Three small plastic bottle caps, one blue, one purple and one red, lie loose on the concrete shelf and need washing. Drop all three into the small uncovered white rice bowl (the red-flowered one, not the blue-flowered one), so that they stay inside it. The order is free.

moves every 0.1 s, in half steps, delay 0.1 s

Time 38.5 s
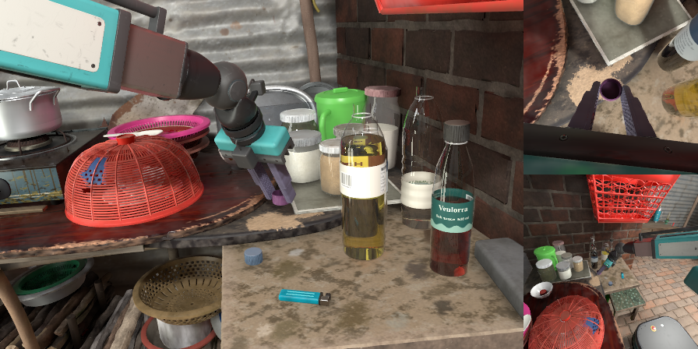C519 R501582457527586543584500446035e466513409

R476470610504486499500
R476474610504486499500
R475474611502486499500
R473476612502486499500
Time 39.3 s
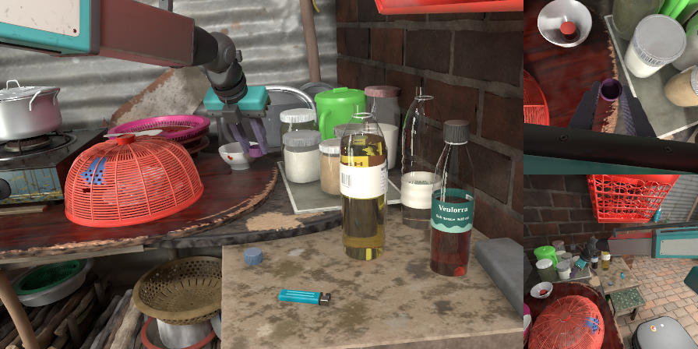C519 R490571504519584550593501464035e463506447

R473484612504488499500
R473490613504488499500
R475502613504488499500
R474512609504486499500
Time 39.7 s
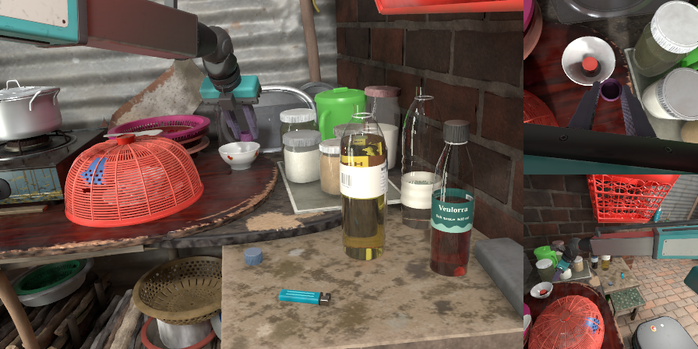C519 R484568528515583553596500473035e462505467

R476520597504488499500
R479524583504490499500
R485524560502494499500
R490518540500496500500
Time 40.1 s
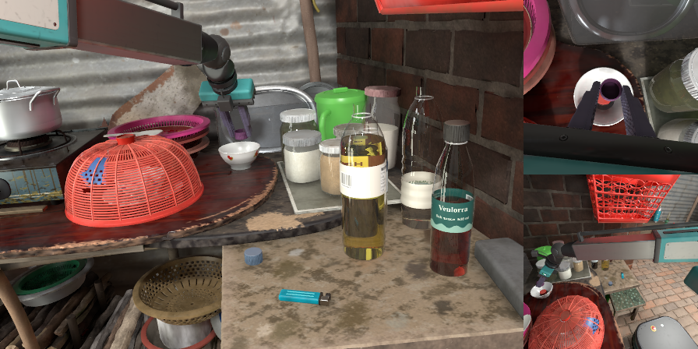C519 R479573548511582556598500480035e461509486

R497510520
hold
hold
hold
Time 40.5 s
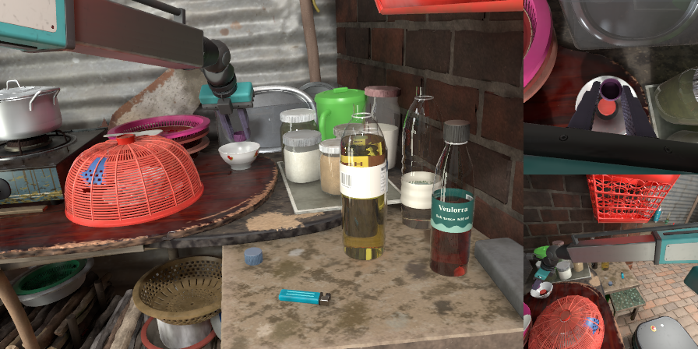C519 R478575552511582556598500482035e460512491

hold
R500514500
R500528500
R500534500
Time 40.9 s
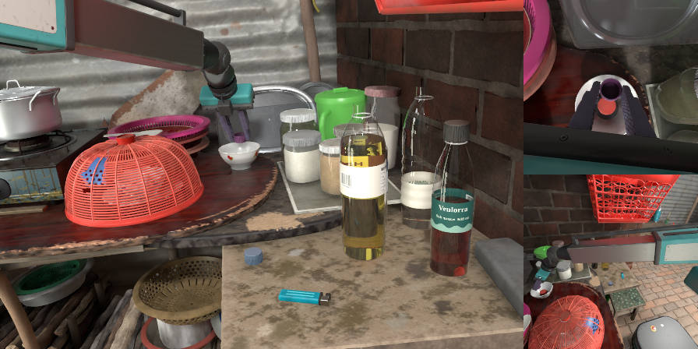C519 R478577552511582556598500482035e460512491

R500532500500500500510
R499528498500500500508
R500518500
R500508500
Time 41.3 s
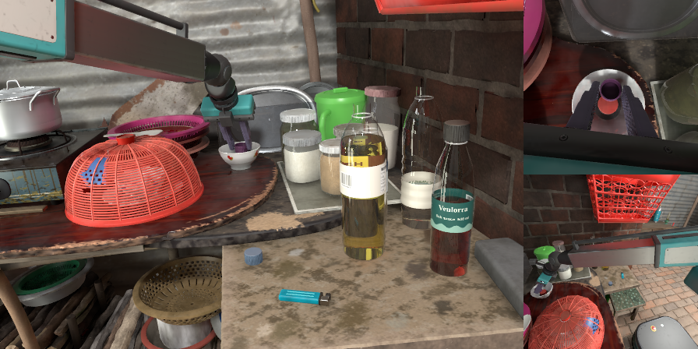C519 R478583552511582556598500482046e460518491

hold
hold
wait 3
R500480500
R500458496
